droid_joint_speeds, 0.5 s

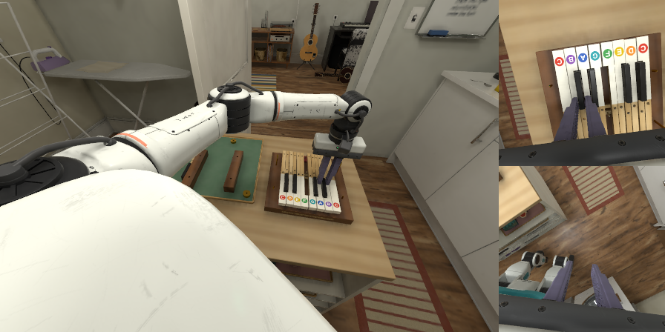R joints 88 70 -57 130 -70 113 -116, 310 -290 1075, 0 0 -100, -1 -100 0, 40. L joints 82 26 -87 60 -94 87 -108, 587 201 882, -3 -3 -100, -61 79 0, 15. Torso joints 376. Base. Head 48 44. Camera 125 61 1348, 48 53 -70, 75 -67 0

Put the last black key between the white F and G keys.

[0.00, -0.01, 0.00, 0.00, 0.00, 0.00, 0.01, 0.69, 0.14, 0.16, 0.05, 0.21, 0.07, 0.17, 0.05, 0.88, 0.000, 0.000, 0.000, 0.000, 0.00, 0.00]
